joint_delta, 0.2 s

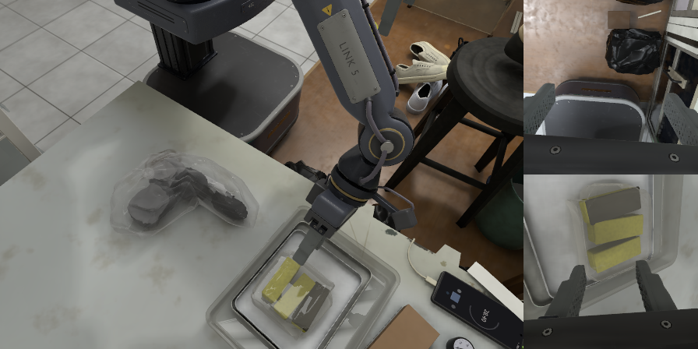R joints 9 67 -19 60 -46 53 21, 582 -472 97, -6 -55 -84, -9 -83 55, 50. L joints -36 52 -7 78 -14 62 39, 493 -45 264, 0 0 -100, 0 -100 0, 110. Torso joints 283. Camera 620 -685 640, -29 44 -85, 82 57 2

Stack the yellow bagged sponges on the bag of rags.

R504509501487501502497500
